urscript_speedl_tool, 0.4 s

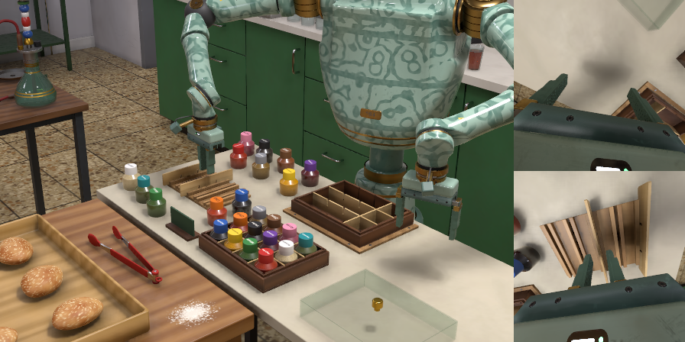R -141 845 1907, 1 100 1, -62 0 79, 26. L 370 797 1470, 0 100 0, -86 0 50, 110. Base. Camera 916, 0 41 91, 100 0 0

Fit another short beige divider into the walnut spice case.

speedl(in_tool([0.002, -0.001, 0.027, 0.00, 0.00, 0.00]), a=5) # right
rq_move(195) # right
speedl(in_tool([0.000, 0.000, 0.000, 0.00, 0.00, 0.00]), a=5) # left
rq_move(0) # left
set_base([0.000, 0.000, 0.000])
